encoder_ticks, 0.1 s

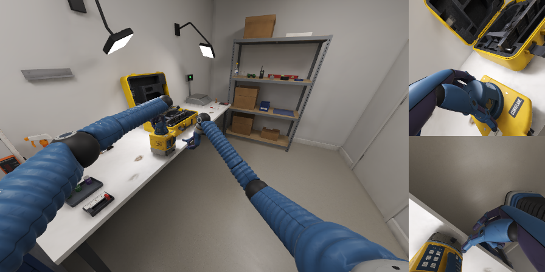R joints 51 20 -22 82 53 -104 163, 904 -179 111, 53 67 -51, -46 -28 -84, 22, tips 17 17 144, 16 72 142, 6 34 82, -9 31 70. L joints 91 1 -84 44 49 -83 76, 1018 -39 188, 0 0 -100, -84 -54 0, 93, tips 15 7 143, 24 -101 143, 6 -101 143, -11 -92 137. Torso joints 352. Camera 105 -33 624, 82 -29 -49, -33 -94 1
2633,2277,1793,2978,2648,868,3906,22,17,17,144,16,72,142,6,34,82,-9,31,70,3088,2058,1087,2544,2608,1103,2918,93,15,7,143,24,-101,143,6,-101,143,-11,-92,137,352

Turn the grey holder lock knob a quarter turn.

2639,2294,1785,3004,2644,848,3890,33,15,4,141,15,78,142,6,35,81,-9,31,70,3088,2057,1088,2540,2611,1104,2915,106,15,17,142,23,-106,142,6,-106,142,-11,-103,137,352
